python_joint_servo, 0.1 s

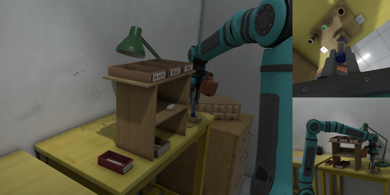R joints 0 6 104 0 71 161, 700 1 111, -1 0 -100, 33 -94 0, 18. Camera -338 393 451, 95 -14 -29, -14 -99 4
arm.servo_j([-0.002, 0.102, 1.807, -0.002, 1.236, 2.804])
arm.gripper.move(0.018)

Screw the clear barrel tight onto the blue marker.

arm.servo_j([0.002, 0.102, 1.808, 0.007, 1.232, 2.905])
arm.gripper.move(0.012)
